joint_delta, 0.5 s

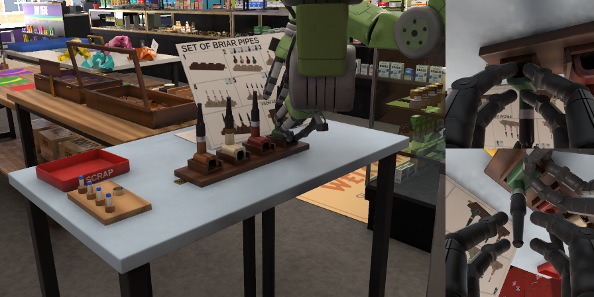R joints 3 -21 51 79 155 117 6, 500 -157 144, 25 24 -94, -70 71 -1, 24, tips 18 -20 146, 18 20 146, -18 20 146, -18 -20 146. L joints -55 -3 16 80 135 72 111, 446 -163 60, 60 -22 -77, 34 94 0, 5, tips 18 11 146, 18 -10 147, -18 -10 147, -18 10 147. Torso joints 830. Base. Camera -317 713 401, 72 -61 -32, -66 -75 -3

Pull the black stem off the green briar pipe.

R500503499497500500500501t500500499i500500500m500500500r500500500 L503507488485506476514501t500500500i500500500m500500500r500500500 B500500500
